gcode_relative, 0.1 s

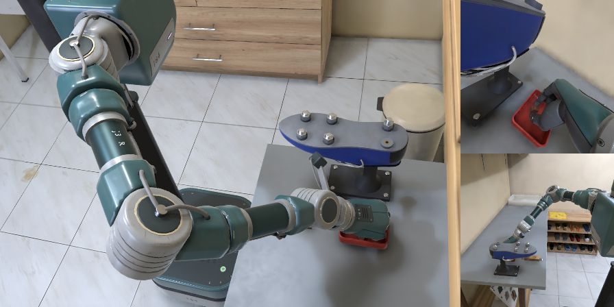R 567 -150 26, -1 25 -97, 96 27 6, 6, tips 15 31 124, 15 60 126, 7 45 62, -10 43 56, -22 41 51. Base. Camera 545 -635 896, -29 55 -78, 95 28 -16

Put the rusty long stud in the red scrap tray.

G91 G1 X0.0 Y0.0 Z1.0 A0.0 B0.0 C0.0 S7.6
M100 (index) 0.0 1.4 0.2
